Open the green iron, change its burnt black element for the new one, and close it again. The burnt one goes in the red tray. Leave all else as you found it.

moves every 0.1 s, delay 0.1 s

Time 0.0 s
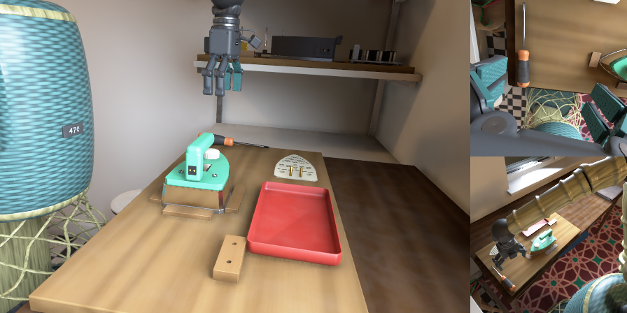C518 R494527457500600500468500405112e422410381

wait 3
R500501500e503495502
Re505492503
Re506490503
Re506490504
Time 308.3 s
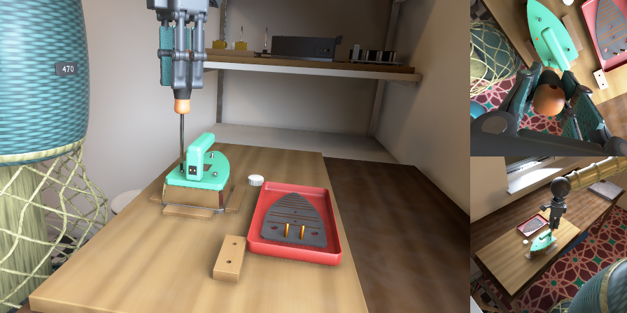C518 R479512385500600500547500412031e406426293

R499502501500553500500e497482510
R499502501499552501500e498481512
R500502501500552501500
R501502500500554501500e498478515
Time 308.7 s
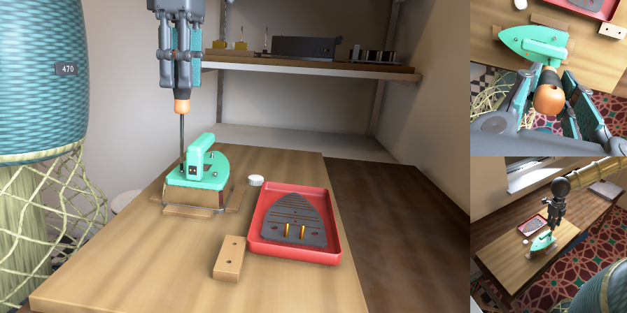C518 R479512385501600500470501405031e404418297

R501502500500555501500e498478516
R501501500499556501500e498477518
R501501500499556501500
R500501500499555500500e496473523
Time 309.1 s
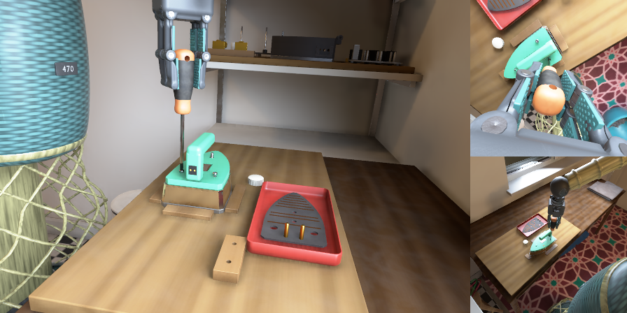C518 R479512385500600501409500458031e403409304

R500501500499555500500
R500501499499556501500e496471528
R501501499499553501500
R500501500500533500500e498482519
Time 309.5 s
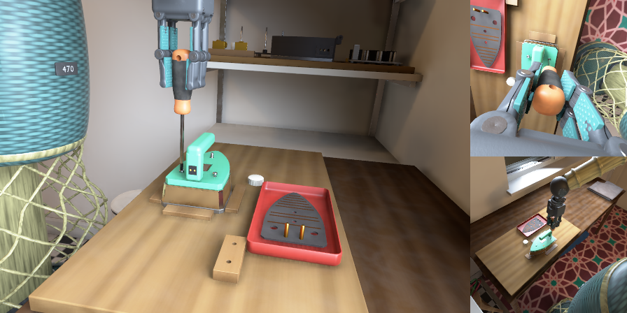C518 R480512384500600500408500540031e401396314

R500501500500511500500
hold
R500501500500500500500
hold
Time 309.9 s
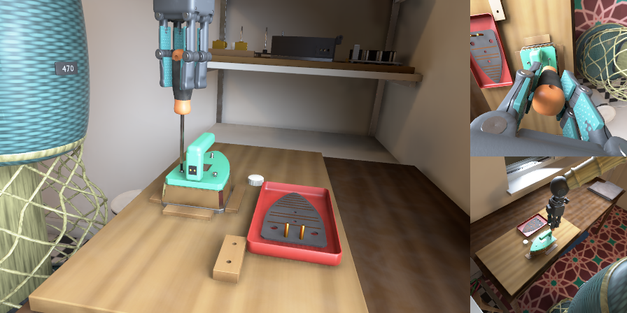C518 R480512384500600501418500557031e400392319

hold
R501498501500499501490
R501495501500495500500
R500494501500475500500e500513485
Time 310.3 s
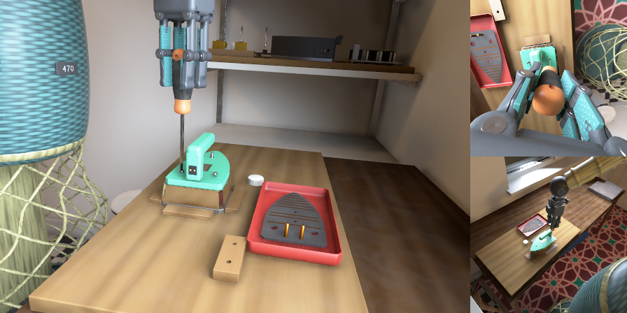C518 R480512384500600500417500556031e400392319

R499496501500454500500e503525473
R499499500500446500500e505530471
R500500501500445500500
R499500502500445500500e506527477
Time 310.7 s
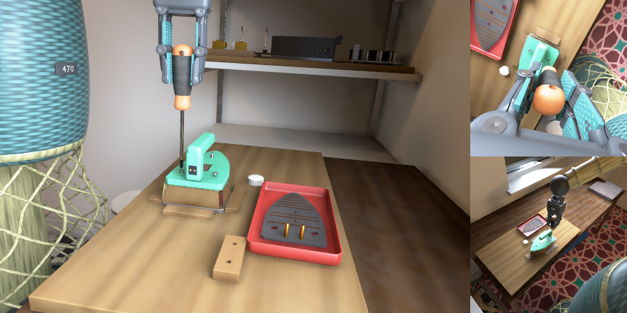C518 R479511384500600500400500493031e401400310

R499500501500445500500
R499501499500446500500e505526481
R499501500500445500500
R499500501500446500500e505524484
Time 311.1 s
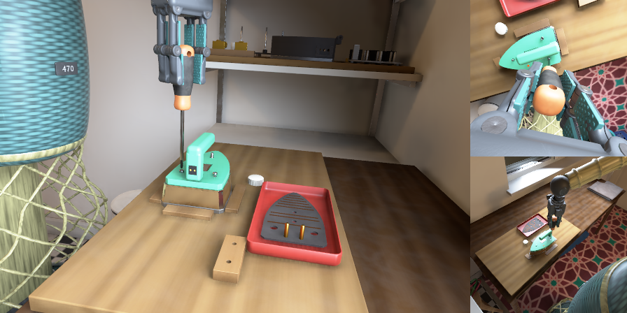C518 R479511385500600500438500421031e403411301

R499500501500447500500
R499501500500448500500e504521488
R499500500500448500500
R500500500500448500500e504520490
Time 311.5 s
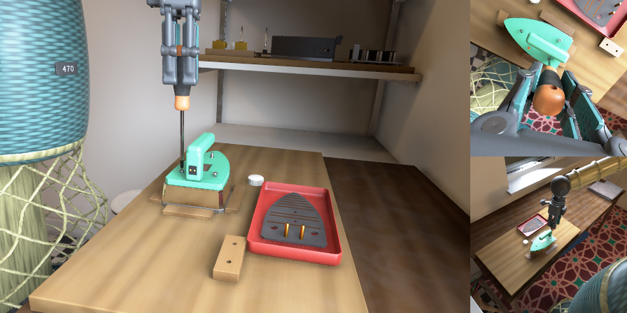C518 R479511385500600500514500401031e405421295

R500500500500448500500
R500500500500447500500e504519491
R500500500500448500500
R500500499500448500500e504517493
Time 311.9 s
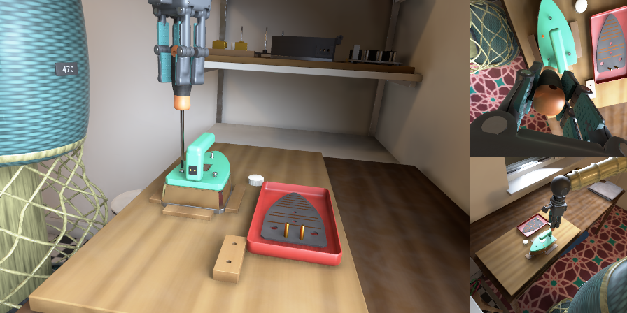C518 R479511385500600500581500441031e406429291

R500500499500448500500
R501500500500448500500e504516494
R501500500500448500500
R501500500500448500500e504516495
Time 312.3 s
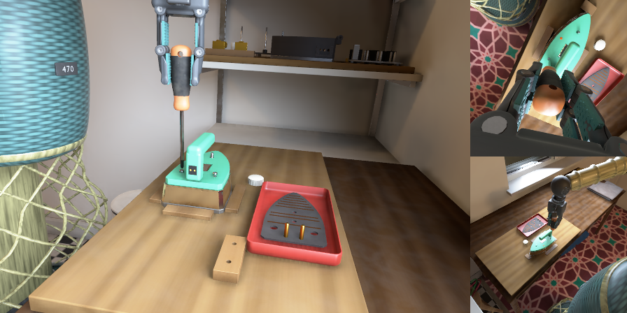C518 R479511384500600500599500516031e408436288

R501499500500448500500
R501500500500448500500e504513496
R501500500500456500500
R501501501500476500500
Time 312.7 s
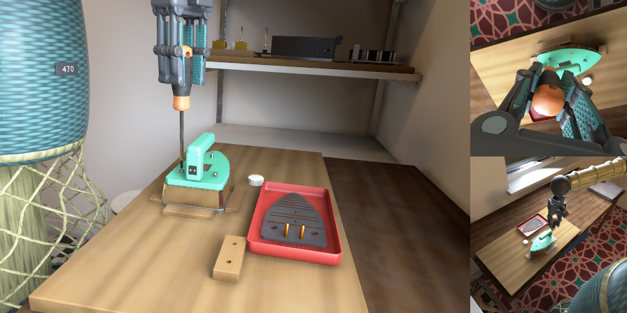C518 R479511384500600500565500576031e410442287

hold
R500501501500499500500
R499502500
R499504500
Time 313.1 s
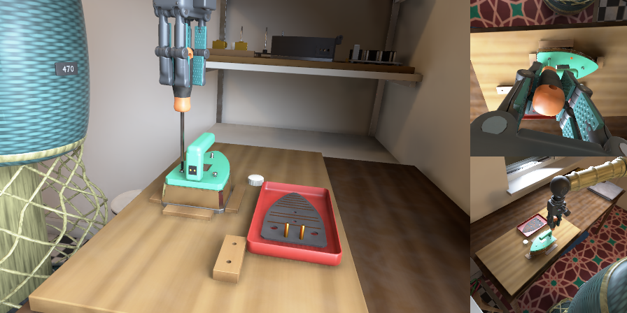C518 R479512384500600500548500588031e410443286

R500504500
hold
R500503501
hold
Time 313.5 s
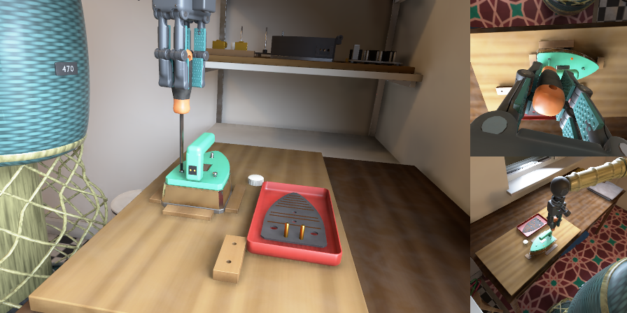C518 R479512384500600500548500588031e410444286

R500503500
R500503500500508500505e500503499
R500503500500529500500
R499503500500546500500e497491502
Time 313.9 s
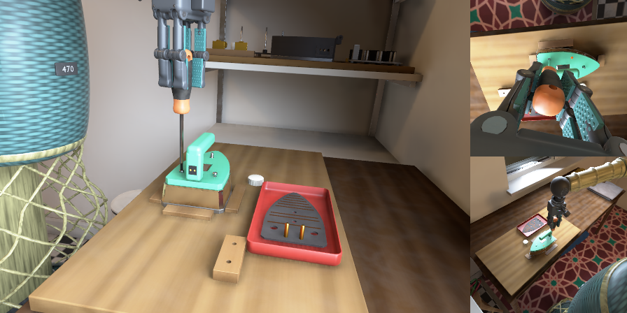C518 R479512384500600500552500586031e410444286

R498502501500552500500
R499502501500552500500e498488505
R499502501500553500500
R500502501500553500500e498487505
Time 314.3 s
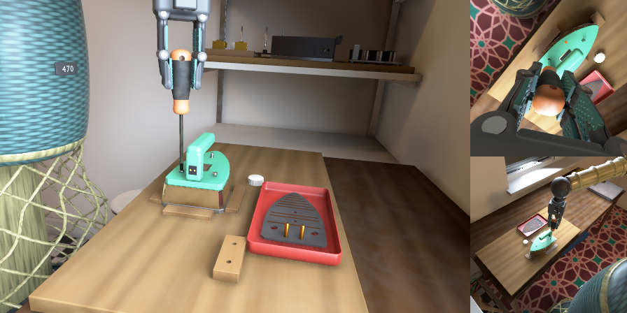C518 R479513384500600500598500520031e409439287

R500502501500553500500
R500502501500553501500e498486506
R500502501499553500500e499487507
R499502501499553500500
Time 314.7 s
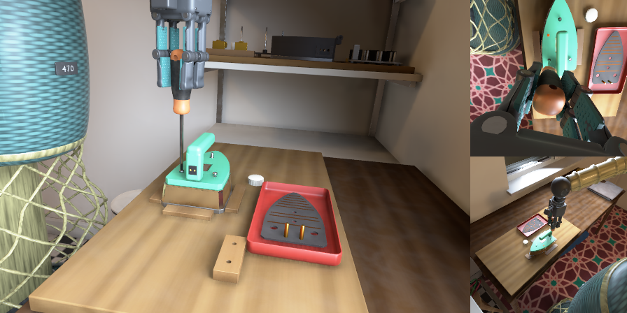C518 R479513384500600501583500444031e407432290

R500502501500553500500e497483508
R500502501500553501500
R500502501500553501500e498482510
R500502501499553501500e499483511
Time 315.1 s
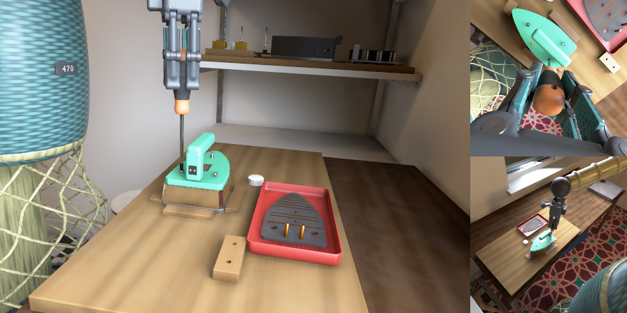C518 R479513385500600501527501404031e406425293

R500502501499553501500
R501502500500553501500e498480513
R501502500500553501500e498481513
R501502500500554501500e498478515
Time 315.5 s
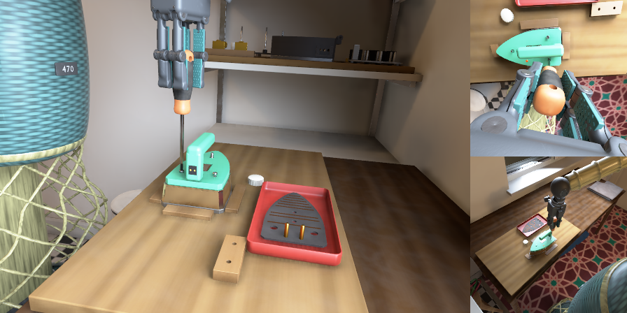C518 R479513385500600501442501419031e404417298

R500502500499554501500e498476518
R500502501499555501500e497475520
R500501500499556501500e497474522
R501501500499556501500e497472524
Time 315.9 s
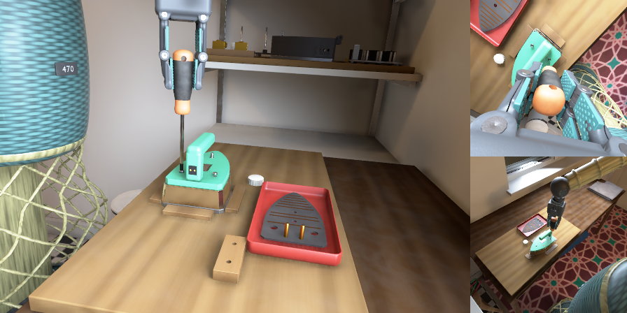C518 R479513385500600501401500487031e402407305

R501501499499557501500e497471528
R500501500499544500500
R500501500499522500500
hold
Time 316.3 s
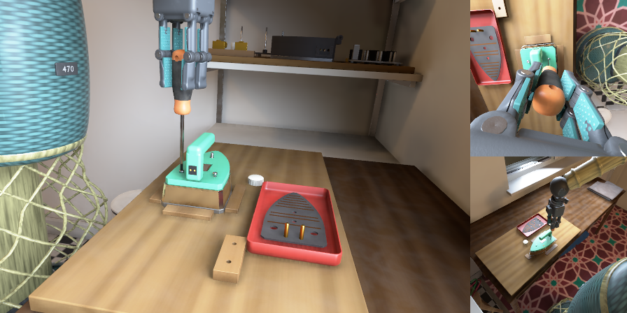C518 R479513384500600500417500555031e401396315

hold
hold
R500498500500499500490
R500495501500495500500e499503495
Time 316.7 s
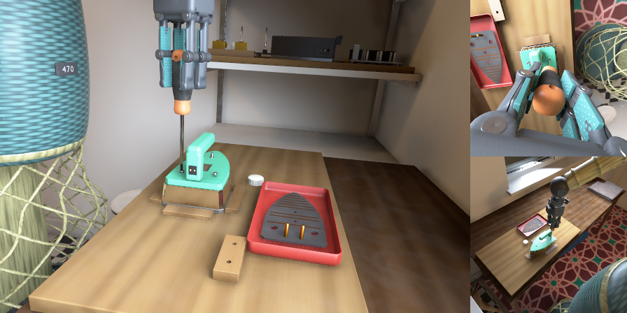C518 R480513384500600500418500557031e401395316

R500494501500475500500e501513485
R500496501500454500500e504524476
R500499500500446500500e505528474
R500500500500445500500e505528477
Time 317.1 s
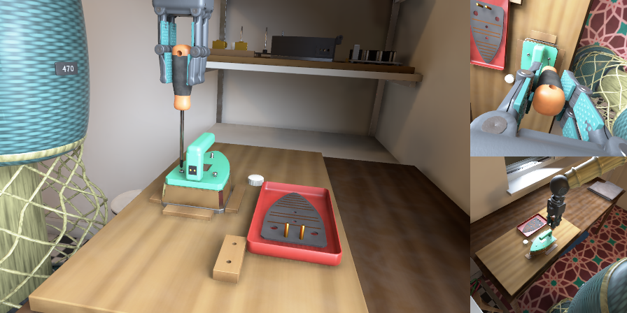C518 R479511384500600500401500514031e401400311

R499500501500445500500
R499500501500446500500e505525481
R499500501500445500500
R499501500501445500500e505524484
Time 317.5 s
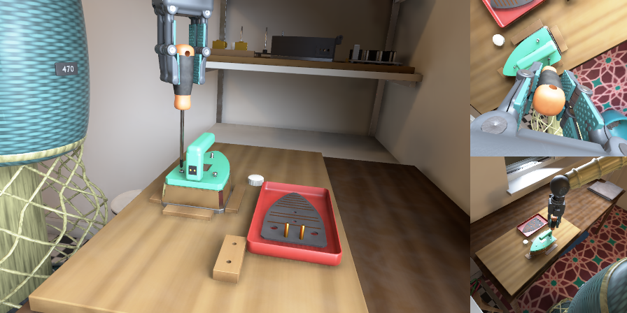C518 R479511385500600500423500436031e403411301

R499501501501446500500e504524485
R499501500500447500500e504522487
R499500500500448500500
R499500500500448500500e504518490
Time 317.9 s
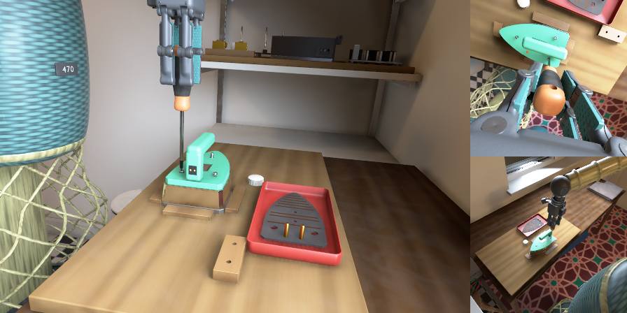C518 R479511385500600500494500400031e405421295

R499500500500448499500
R500500500500447500500e504518491
R500500500500447500500
R500500500500448500500e504517493
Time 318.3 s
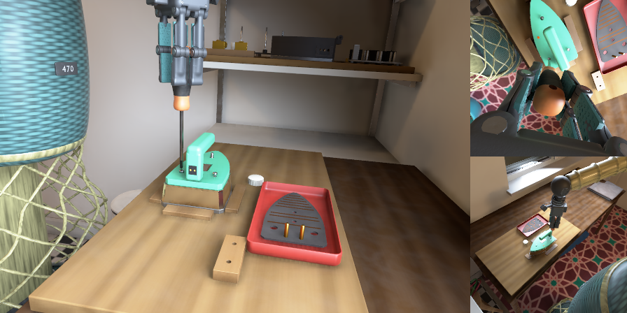C518 R479511384500600500568500426031e406429291

R500500500500448500500
R501500500500447500500e504516494
R501500500500448500500
R501500500500448500500e504516494
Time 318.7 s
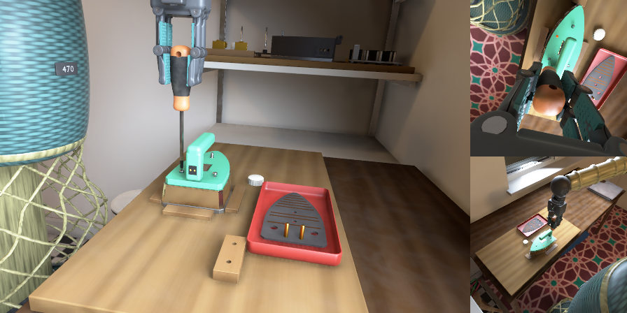C518 R479511384500600500600500497031e408436288

R501499500500448500500
R501500500500448500500e503514495
R501500500501448500500
R501500500501456500500e502512496
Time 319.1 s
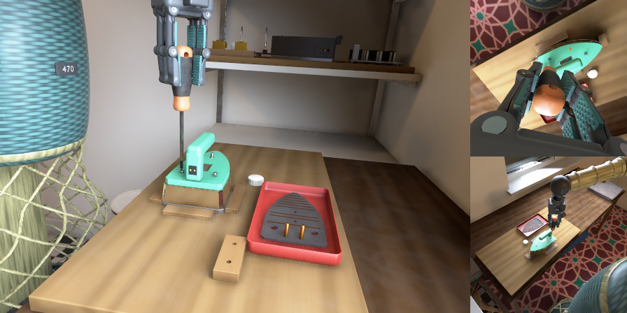C518 R479511384500600500579500561031e410442287

R500501500500477500500
R500501501500493500500
R500501501
R500502501
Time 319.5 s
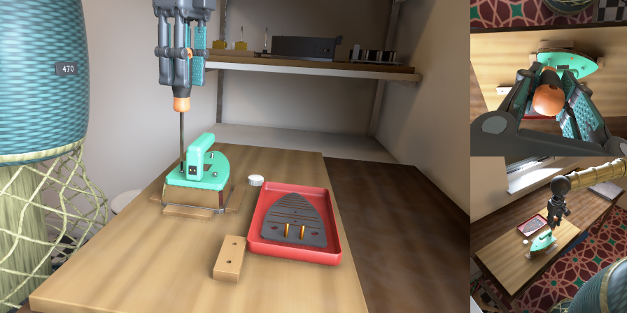C518 R479512384500600500548500588031e410445286

R500504500
R500505500
hold
hold
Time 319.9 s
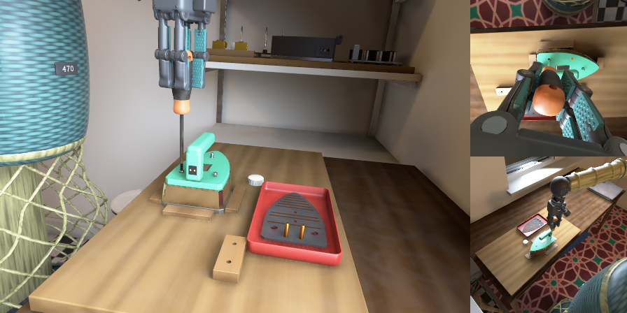C518 R479513384500600500548500588031e411446285

R499502501499522500500e500497501
R499502501499544500500
R499502501500552500500e497489503
R499502501500553500500
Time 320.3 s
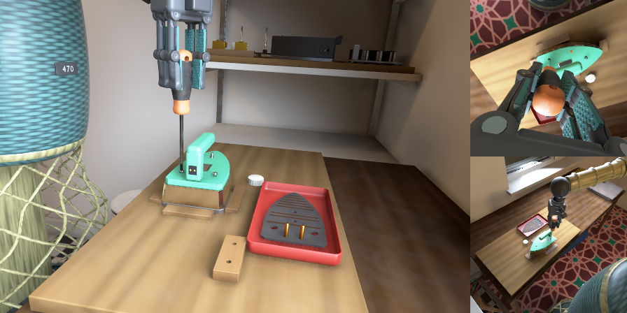C518 R479513384500600500580500561031e410443286

R499502501500552500500e497487504
R499502501500553500500
R500502501500553500500e498487506
R500502501500553500500
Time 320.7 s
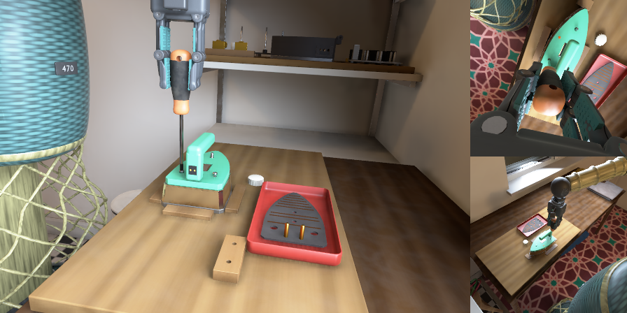C518 R479513384500600500599500486031e409437288

R500502501500553500500e498487506
R500502501500553500500
R500502501500553500500e498485508
R500502501499553500500e498485507
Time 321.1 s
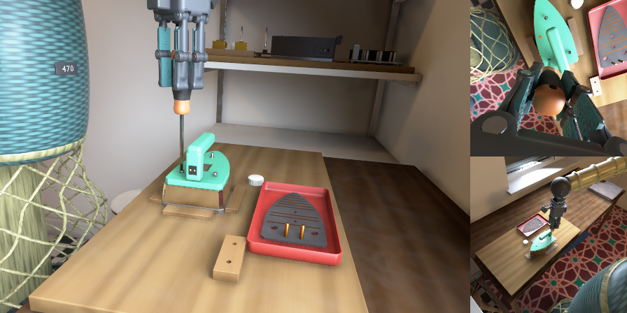C518 R479513385500600501560500420031e407431290

R500502501499553500500
R501502500500553500500e497482509
R501502500500553500500e497484509
R501502500500553501500
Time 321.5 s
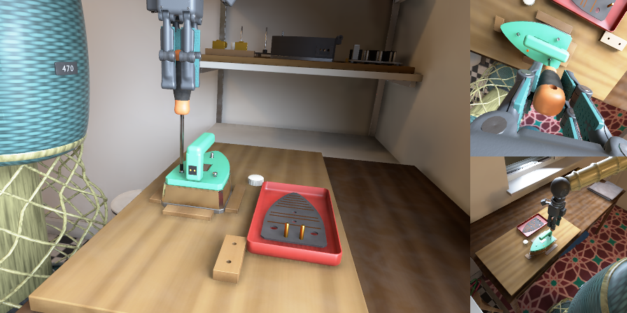C518 R479513385500600500485500401031e406424294

R501502500499554501500e497479512
R500502501499554500500
R500502500499548500500e497481513
R500501500499528500500
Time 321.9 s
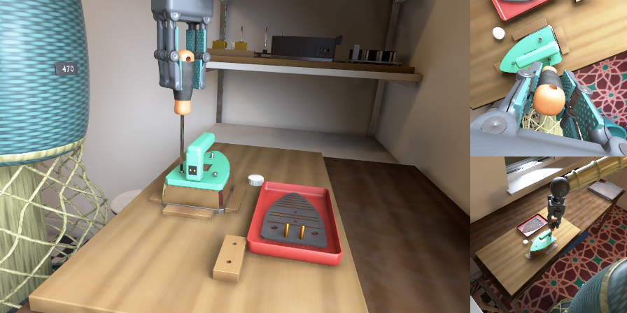C518 R479513385500600500419500442031e404415299

R500501500500509500500
hold
hold
R500501500499497500500
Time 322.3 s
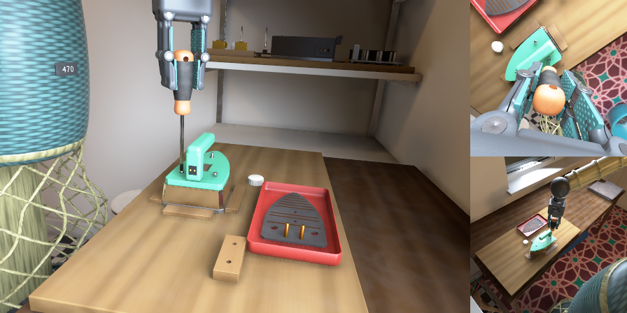C518 R479513385500600501411501455031e403413301

R500501500499493500500
R500500500500493500500
R500499500500494500500
R500496500499494500500
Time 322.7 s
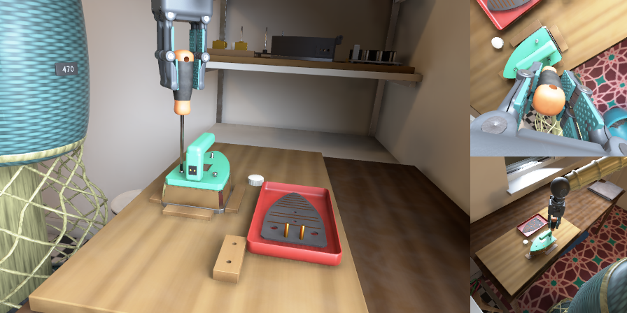C518 R479513384500600501415501448031e403413300

R500494501499494500500
R500494501499496500500
R500495500500495500500e499503497
R499495497500478500500e498512490
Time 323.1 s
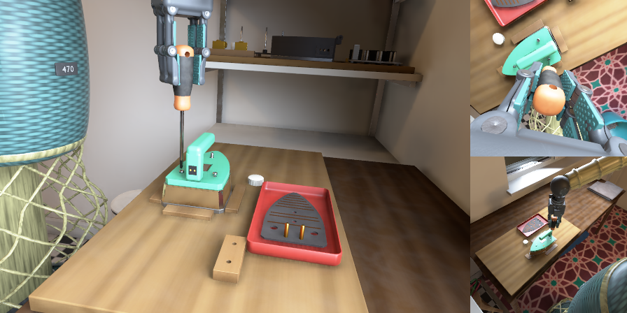C518 R479511385500600500419500441031e403413300

R497495494500459500500e497519485
R496496489500451500500e494523481
R496498485500451500500e491524480
R498500482500452500500e490524481
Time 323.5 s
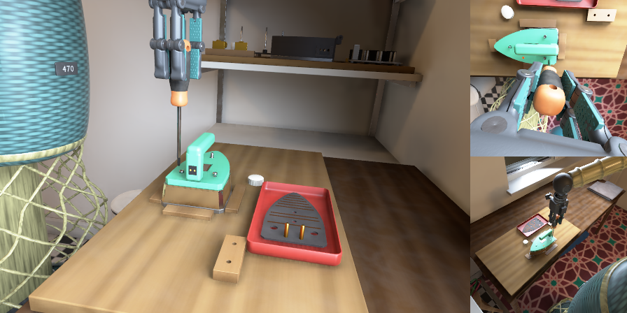C518 R478509381500600500466500406031e401420294

R501501481500453500500e492523484
R504500482500453500500e494521487
R508500484499453500500e498519490
R511499486499453500500e501517492
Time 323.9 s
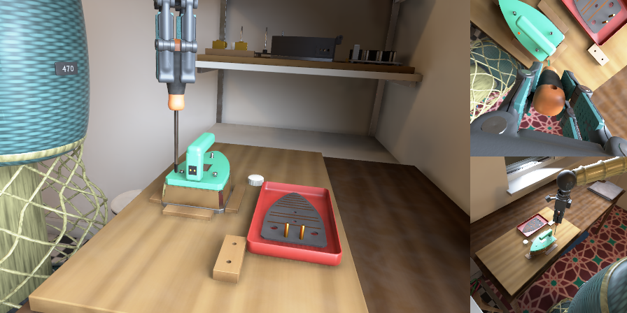C518 R479509373500600500537500407031e397430287

R514500490500452500500e506515495
R517500494500451500500e510512498
R518500499500451500500e514510501
R518500505500450499500e518509504
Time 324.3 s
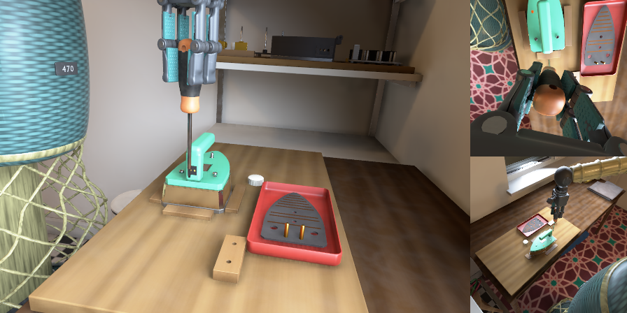C518 R485509369500600500590500456031e400437284

R517499511500449499500e520508505
R514499515500448499500e521508506
R511500518500446500500e521508506
R508500520500445500500e521508507
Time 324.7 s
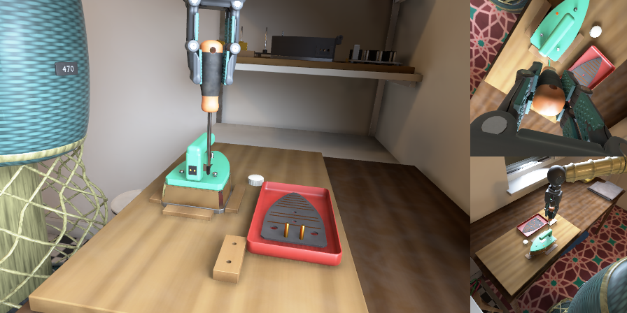C518 R492509374500600500595500532031e408441286

R504500520500445500500e518508506
R501500516501445500500e513510503
R500500510501450500500e508511500
R500501504500469500500
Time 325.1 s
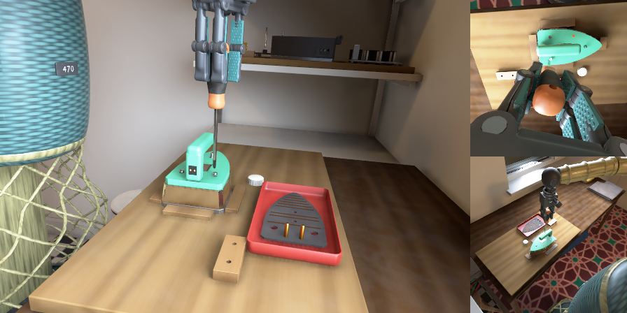C518 R494509381500600500541500591031e416444289

R500500501500489500500
hold
hold
R502501501
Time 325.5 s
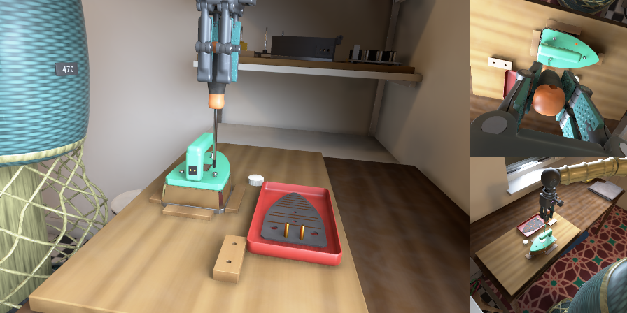C518 R494509382500600500523500597031e417446289

R503503502
R501504502
R500504501500500499500
R500505500
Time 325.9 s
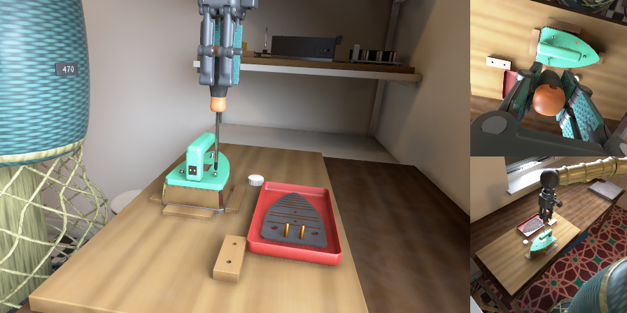C518 R494511382500600500524500597031e418446289

R500506500
hold
hold
R500500500
R500496500
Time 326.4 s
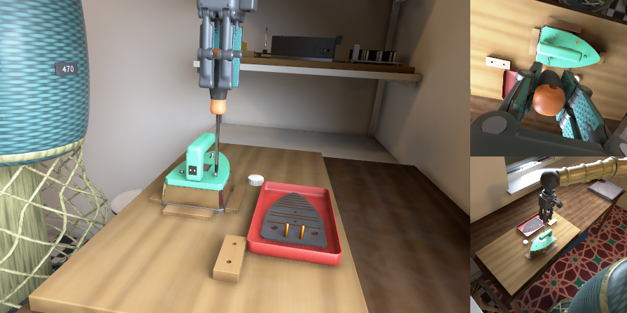C518 R494511382500600500523500597031e418447289

hold
hold
hold
hold
R499501501
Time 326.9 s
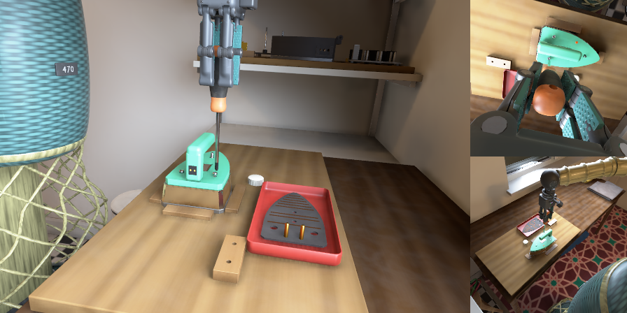C518 R494511382500600500524500597031e418446289

R499502501
R499504501
R500505500
R500504500
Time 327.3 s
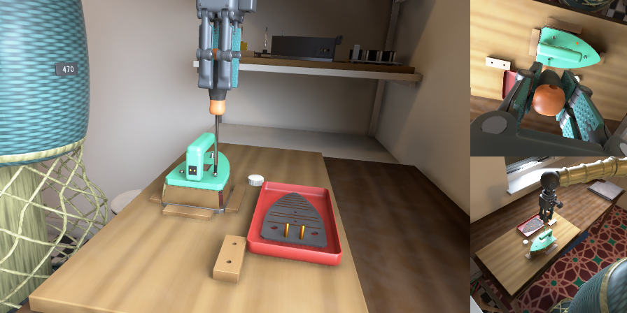C518 R494512382500600499524500597031e418446289

hold
hold
R500503501500522500505e500500500
R500503501500544500500
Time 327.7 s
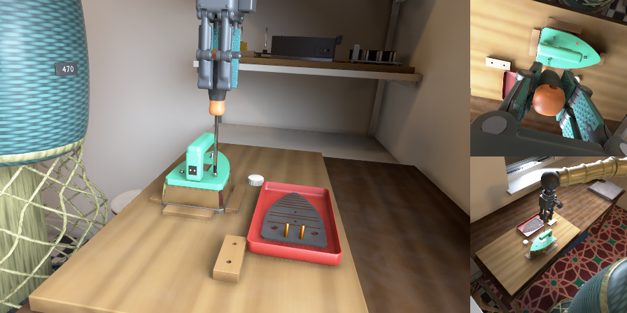C518 R494512382500600500528500596031e418446289

R500503500500552500500e497491501
R500503500501553500500
R500503500501553500500e497489503
R500503501500553500500
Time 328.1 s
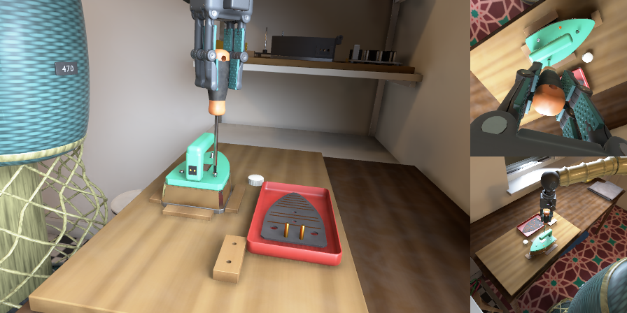C518 R494512382500600500582500558031e417442290

R500503501499553500500e498488505
R500503501499553500500
R500502500500553500500e497487505
R500502500500553500500
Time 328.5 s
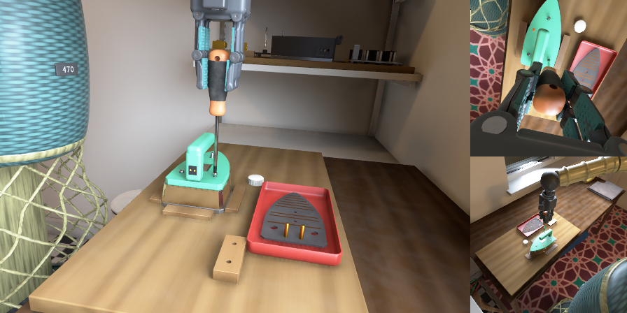C518 R494512382500600500596500472031e416436292

R500502501500553500500e498485506
R500502501499553500500
R500502501500553501500e498484508
R500502501500553501500e498486508
